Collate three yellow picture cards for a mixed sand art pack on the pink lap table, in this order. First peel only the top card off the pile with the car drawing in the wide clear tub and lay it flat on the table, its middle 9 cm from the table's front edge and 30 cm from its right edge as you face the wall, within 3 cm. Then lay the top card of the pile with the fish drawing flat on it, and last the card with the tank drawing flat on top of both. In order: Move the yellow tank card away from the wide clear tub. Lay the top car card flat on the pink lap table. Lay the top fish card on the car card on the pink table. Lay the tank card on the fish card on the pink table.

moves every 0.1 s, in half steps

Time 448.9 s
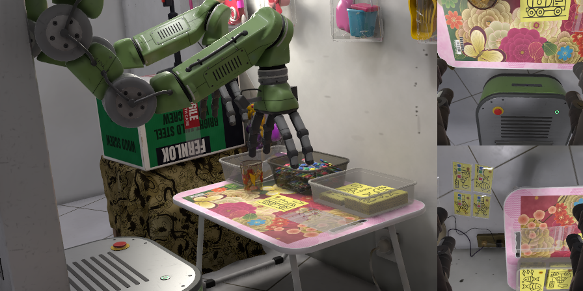C512 R523577581500600500450500586126t518426647i518574647m482574647r482426647e452539563 L496570670500600500550500414126t518574647i518426647m482426647r482574647e423522653

Lt500499500i500501500m500501500r500499500
R508498496495490496500t500506500i500494500m500494500r500506500 L508502502504502495500t500494500i500506500m500506500r500494500
R520500490486474491500t500512500i500489500m500489500r500511500e506492502 L521504507512506489500t500488500i500512500m500512500r500488500
R537502483475456488500t500511500i500489500m500489500r500511500e510490503 L536510512521510481500t500489500i500512500m500512500r500488500
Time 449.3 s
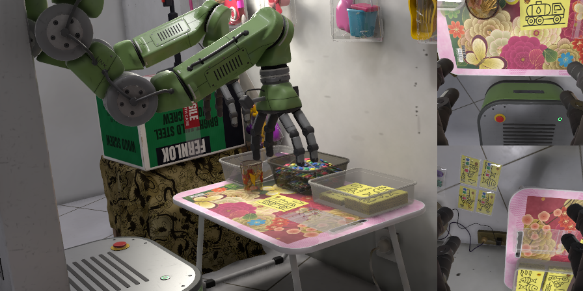C512 R525577580503600496442505581119t518432647i518568647m482568647r482432647e453538563 L498571671504600504549502413119t518568647i518432647m482432647r482568647e422524653

R549502478463440484500t500509499i500489499m500489499r500510499 L551516517526512473500t500491500i500511500m500511500r500489500
R558502477457430484500t500506500i500489500m500489500r500511500 L556520520529514467500t500494500i500511500m500511500r500489500
R560502477454428487500t500505500i500489500m500489500r500511500 L559518519532514466500t500495500i500511500m500511500r500489500
R559500479451430488500t500506500i500488500m500488500r500512500 L555518518533514464500t500495500i500511500m500511500r500489500
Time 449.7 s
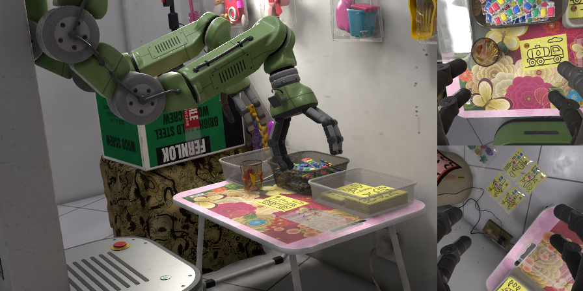C512 R538578575520594472414531540096t518442647i518554647m482554647r482446647e455538565 L511574676525594523541511410095t518557647i518447647m482447647r482553647e420531651

R559500481449430490500t500507500i500489500m500489500r500511500 L553516517533516464500t500493500i500511500m500511500r500489500
R559500486448430492500t500508500i500489500m500489500r500511500 L550514514533516464500t500492500i500511500m500511500r500489500
R559500487446432493500t500508500i500488500m500488500r500512500 L546512513531516464500t500491500i500511500m500511500r500488500
R557500491443434494500t500508500i500488500m500488500r500512500 L541510509531516464500t500491500i500512500m500512500r500488500
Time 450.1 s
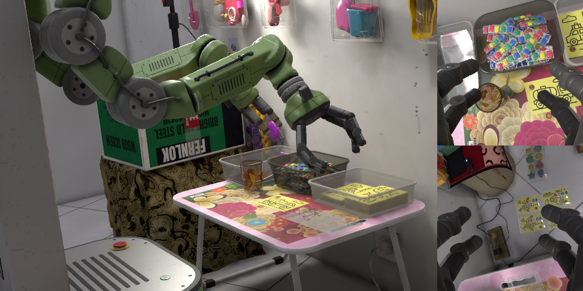C512 R553578570547575454412538473070t518453647i518539647m482539647r482461647e455541565 L524577680553575540535523409070t518547647i518461647m482461647r482539647e415538649

R554500494441434495500t500509500i500495500m500495500r500510500 L537510508533516464500t500491500i500512500m500512500r500488500
R552500500441436495500t500509500i500495500m500495500r500505500 L532508504533518464500t500492500i500511500m500511500r500489500
R551498504438438497500t500511500i500496500m500496500r500503500 L528504503530518466500t500490500i500506500m500506500r500494500
R549498510436438496500t500501499i500495499m500495499r500504499 L523502501527520469500t500488500i500504500m500504500r500496500
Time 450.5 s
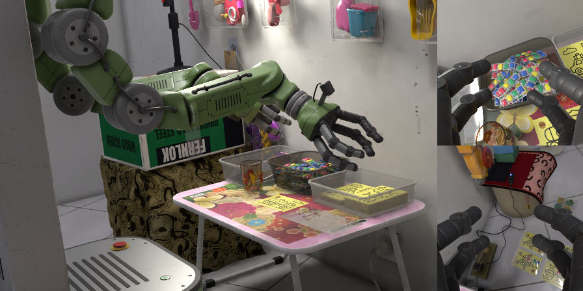C512 R564577570567556452432520429054t518463647i518533647m482533647r482468647e454543564 L531578681571553546531534411049t518537647i518472647m482472647r482528647e409544649

R543498516434440495500t500504499i500489498m500489498r500510498 L519502500526520471500t500495499i500502499m500502499r500498499
R537498522432442495500t500504500i500499500m500499500r500501500 L513502498526522473500t500497499i500508498m500508498r500492498
R534496530432442495500t500504500i500497500m500497500r500502500 L510502495523526476500t500497500i500501500m500501500r500499500
R531496533430444494500t500508499i500495499m500495499r500505499 L506502494521528481500t500498500i500502500m500502500r500498500
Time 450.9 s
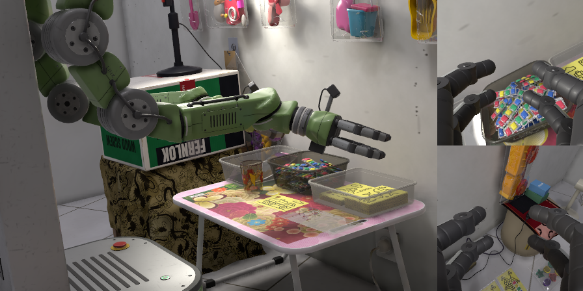C512 R574576576589530466473473407044t518468646i518527646m482527646r482473646e451545563 L535578680588528538523546414037t518529646i518476646m482476646r482523646e405547649

R528496536428446494500t500501500i500503500m500503500r500497500 L504502493518528485500t500494499i500506499m500506499r500495499
R525498540430448494500 L505502491516530490500t500499500i500499500m500499500r500502500
R520498542432450495500t500498501i500506501m500506501r500494501 L505500491514530496500t500498501i500497501m500497501
R515500538435454494500 L506496494514526502500t500500501i500495501m500495501
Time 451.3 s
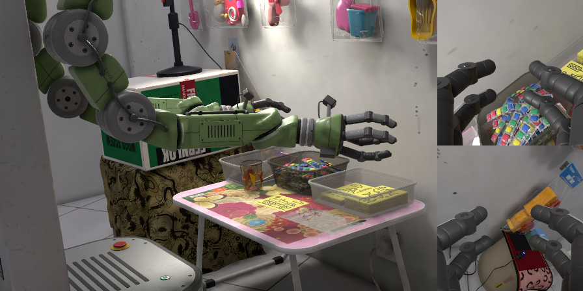C512 R579576586598515489503430428045t518469646i518530646m482530646r482470646e450546562 L536579678595520522508554416035t518527647i518476646m482476646r482524646e404545649

R513498538439458495500 L508494494513524506500
R511500537441460495500 L509494492510522509500
R509500539437458494500e500504500 L509494490509522518500e546408515
R506502540433456493500 L511494487509522524500
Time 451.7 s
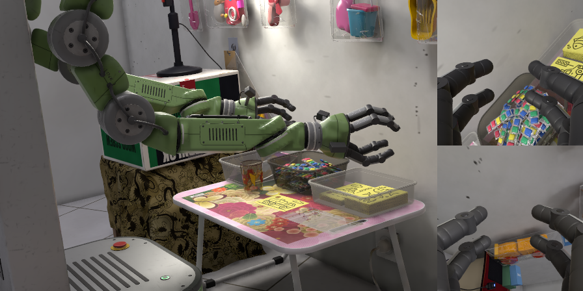C512 R582576595598512514515406470046t518469647i518531646m482531646r482469646e450547562 L539578676596528508489561421036t518526647i518474647m482474647r482525646e412526651

R502502534439460495500e502506501 L511494487509518524500e530444512
R496506526448466498500e500506500 L508498488507514523500e511484504
R495500523455470496500e501498503 L507498492508510521500e506500502
R490510524444464499500 L508502490508508526500e512496502
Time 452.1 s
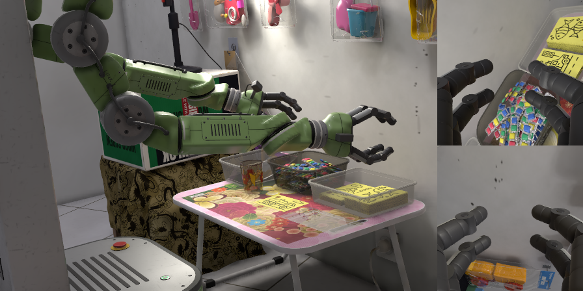C512 R581577601593518532515402512046t518469647i518531646m482531646r482469646e450547563 L541578673590543501471562427036t518526647i518474647m482474647r482526646e416519653

R486510525435460498500 L507512485510508533500e520492502
R479512525431456499500 L503524484512506540500e531488502
R476514524429454500500e504494501 L499534483516504543500e538488500
R470518520426452501500 L492546479517504545500e540496498
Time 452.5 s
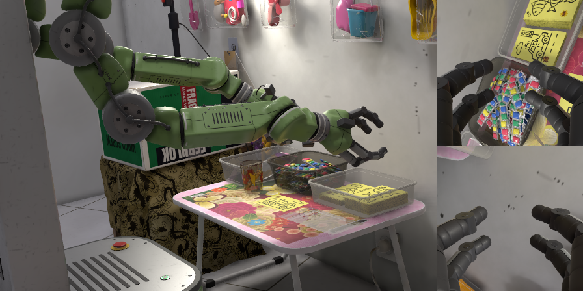C512 R577580606582535545504417556046t518469647i518531646m482531646r482469646e451546563 L541583670577564502453558434036t518526647i518474647m482474647r482526646e422517653

R466518514425450503500 L487550477517502545500e540508494
R459518510425450505500 L479550474517500545500e539512491
R454522506424450507500 L471552474517500545500e537516489
R451520501427450510500 L464548474516500541500e533518488
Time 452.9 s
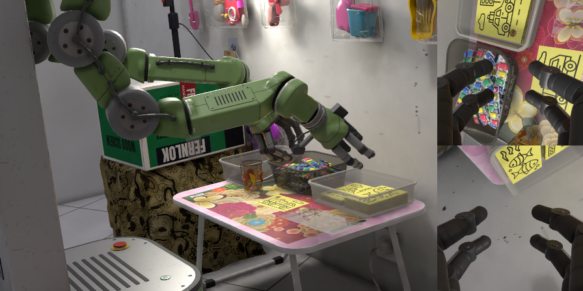C512 R567587608562566543475465590046t518469647i518531646m482531646r482469646e453545563 L535597664549587512433546442036t518526647i518474647m482474647r482526646e430519651

R448516498433452512500 L458544474515500538500
R449510494441460513500 L456534475511500531500
R454504492451468514500 L458522480509500524500
R466500493469478511500 L469514486505500516500
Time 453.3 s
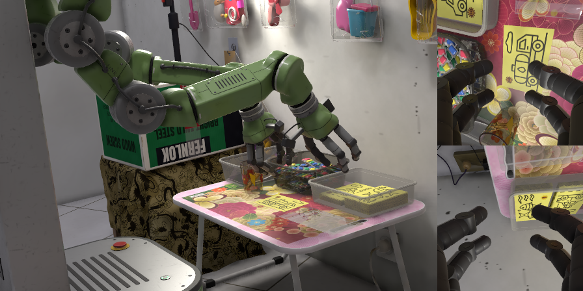C512 R558589606547584528453496588046t518469647i518531646m482531646r482469646e456543564 L527603660531593519425536445036t518526647i518474647m482474647r482526646e434520648

R484500499486490506500
hold
hold
hold
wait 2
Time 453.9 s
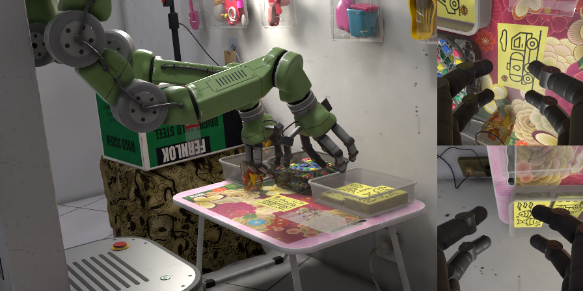C512 R556589606543587525450500586046t518469647i518531646m482531646r482469646e456542565 L525604659528594520424534445036t518526647i518474647m482474647r482526646e435520648

R497498503
hold
hold
hold
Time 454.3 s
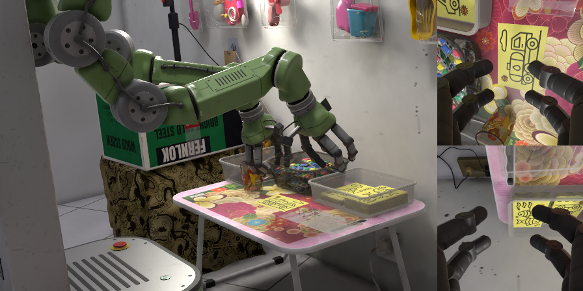C512 R556589606543587525450500586046t518469647i518531646m482531646r482469646e456542565 L525604659528594520424534445036t518526647i518474647m482474647r482526646e435520648

Re500498500 L507516511500502500500e511514504
Re500496500 L517536520e523528507
L523552526
L526556525
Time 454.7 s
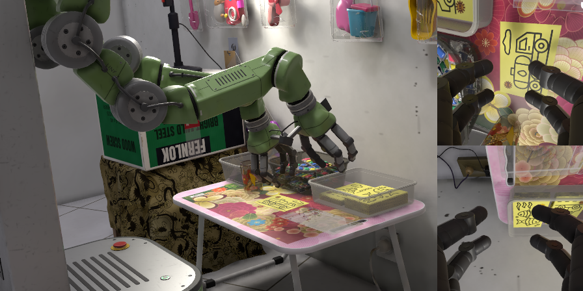C512 R556589606543587525450500586046t518469647i518531646m482531646r482469646e456542565 L528611663528594519423534446036t518526647i518474647m482474647r482526646e439524649

L519552521
L511546512500502500500
L504532506
L501520503
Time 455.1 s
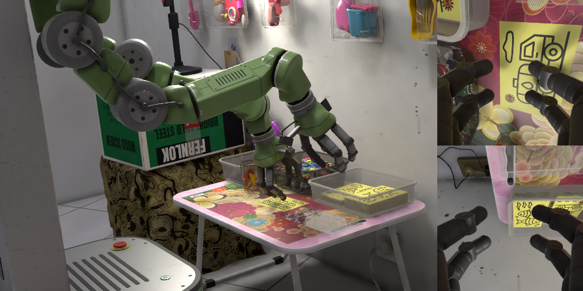C512 R556589606543587525450500586046t518469647i518531646m482531646r482469646e456542565 L531621666528594519422534447036t518526647i518474647m482474647r482526646e446527650

L497510501
hold
hold
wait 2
L500500500
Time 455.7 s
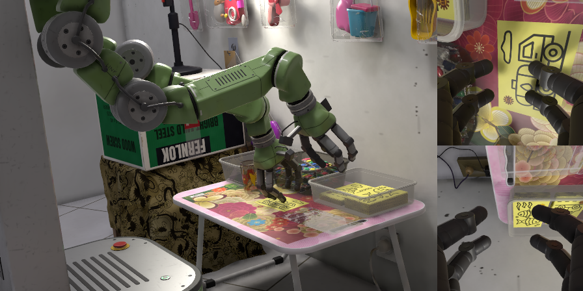C512 R556589606543587525450500586046t518469647i518531646m482531646r482469646e456542565 L531622666528594519422534447036t518526647i518474647m482474647r482526646e446527650

L500502500
L500506500
L500506500
L496506499
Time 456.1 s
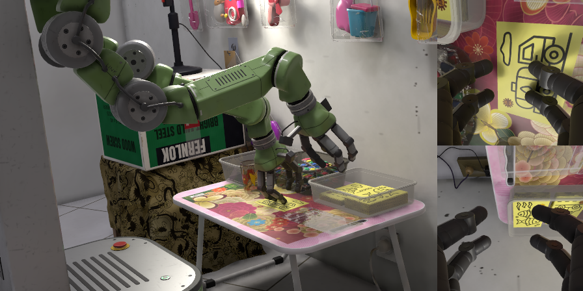C512 R556589606543587525450500586046t518469647i518531646m482531646r482469646e456542565 L532624666528594519423534447036t518526647i518474647m482474647r482526646e446527651

L487506494
L476508488
L461508479500502500500
L445508469
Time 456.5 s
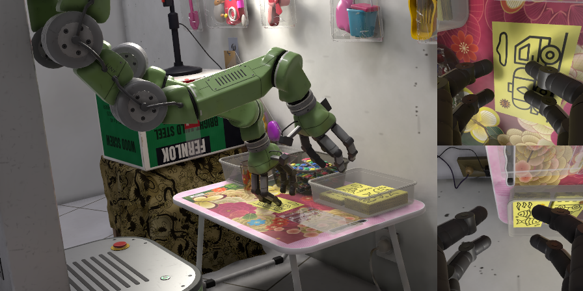C512 R556589606543587525450500586046t518469647i518531646m482531646r482469646e456542565 L526624663528594519422534447032t518523646i518474647m482474647r482524646e442528650

L438506465500502500500t500505501r500502501
L438506465502502501500
L438506465502504501500t500506502r500503502
L438508465t500507502r500504502
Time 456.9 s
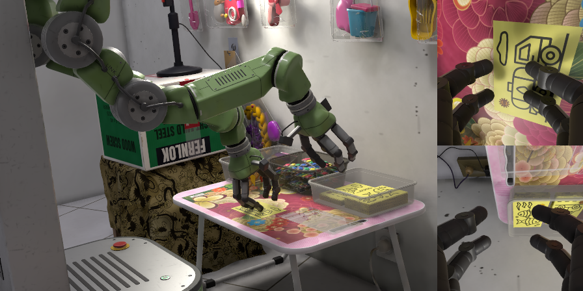C512 R556589606543587525450500586046t518469647i518531646m482531646r482469646e456542565 L514624655529594519421535449033t518523646i518474647m482474647r482524646e429530647

L436508464499502502500
L436508464499504502500t500508502r500505501
L436508464r500506501
L438508465500504500500t500509502r500506501
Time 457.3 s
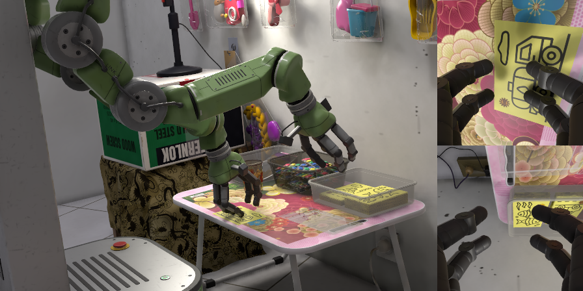C512 R556589606543587525450500586046t518469647i518531646m482531646r482469646e456542565 L502624648529594518420534450034t518524646i518474647m482474647r482524646e417529646

L448508473r500506501
L462508481r500506501
L478508491501502503500t500509502
hold
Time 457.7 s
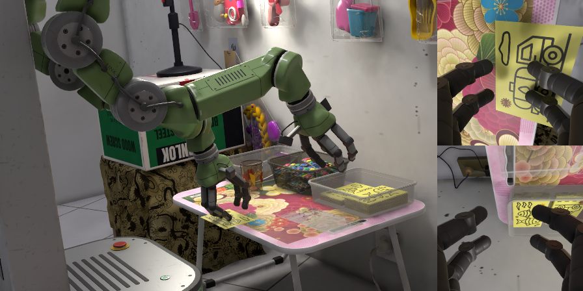C512 R556589606543587525450500586046t518469647i518531646m482531646r482469646e456542565 L496624644529594517419534452035t518525646i518474647m482474647r482526646e411528646

Lr500505501
L494510500500500500500
hold
Lt500509502
L496506501
